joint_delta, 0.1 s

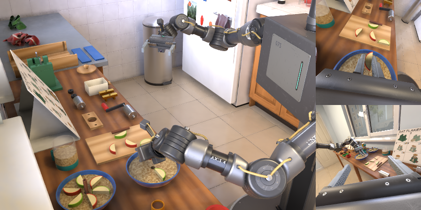R joints -1 64 27 98 -61 45 -130, 473 -446 245, 50 86 -7, 87 -50 3, 110. L joints 60 17 -45 74 -71 -11 -130, 638 21 74, 20 -72 -67, -96 -27 0, 20. Torso joints 655. Camera 822 928 816, -21 -83 -51, -97 25 -1

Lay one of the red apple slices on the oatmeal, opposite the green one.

R500500500501500500501500 L491502495491511503484497
